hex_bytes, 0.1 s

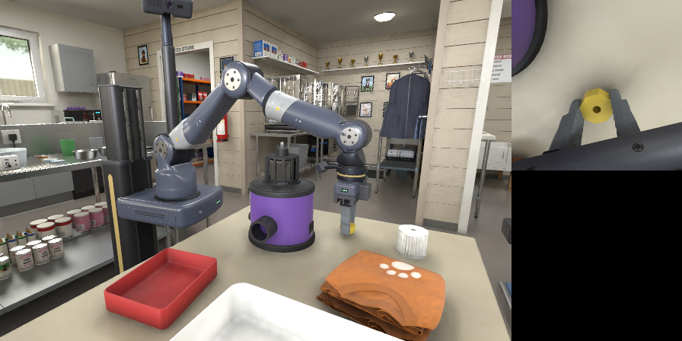R 223 278 636, 0 100 1, 54 0 84, 32. Base. Camera 299, 0 21 98, 100 1 0

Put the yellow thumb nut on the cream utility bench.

800800809800800800FFF800800800
